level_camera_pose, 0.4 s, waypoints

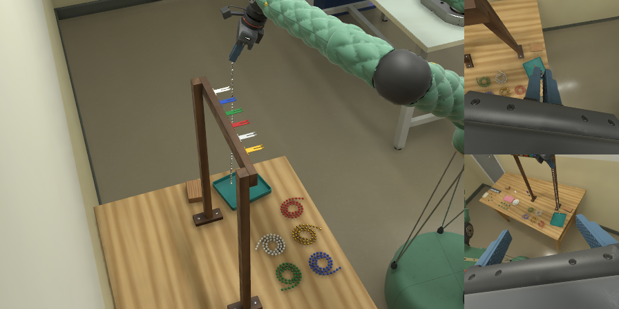R 310 723 1789, -41 54 -73, -86 4 51, 110. L -23 935 1387, -43 90 3, 6 0 100, 6. Camera 1532, -2 69 72, 100 3 0
R577681697459554427414504551110 L494734597457590503506500600006

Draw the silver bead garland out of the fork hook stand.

L494734597457590503506500600000
